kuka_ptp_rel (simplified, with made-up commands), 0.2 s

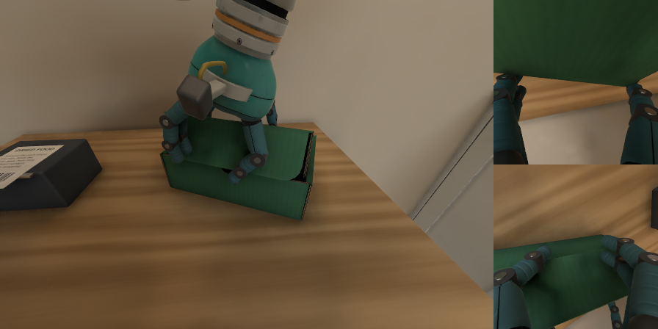R joints 102 29 -91 100 87 -52 7, 395 114 94, 4 35 -93, 6 93 35, 63, tips 0 -40 146, 12 40 147, -12 40 146. L joints 82 37 -66 80 64 -88 -29, 577 114 81, 23 12 -97, -5 99 11, 126, tips 0 76 145, 12 -74 147, -12 -74 147. Torso joints 472. Base. Head 12 35. Camera 194 18 241, 80 17 -57, 21 -98 0

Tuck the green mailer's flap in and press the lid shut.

R: PTP_REL {A1 0.36, A2 0.73, A3 1.23, A4 -1.41, A5 2.38, A6 -0.97, A7 -4.18}
R: GRIP(61.5)
L: GRIP(117.6)
L: SET_thumb({thumb_x 0.0, thumb_y -1.2, thumb_z 0.3})
